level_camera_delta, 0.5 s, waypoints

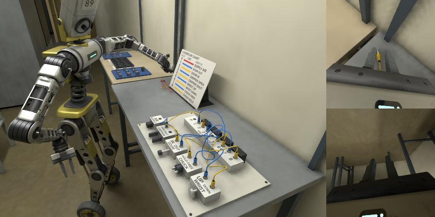R -482 786 719, 33 81 -48, 82 0 57, 26. L 82 550 1629, 44 67 59, 80 -1 -59, 24. Base. Camera 1491, 0 49 87, 100 0 0

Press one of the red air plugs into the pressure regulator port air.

R500500500 L501511500501500501500 B500500500
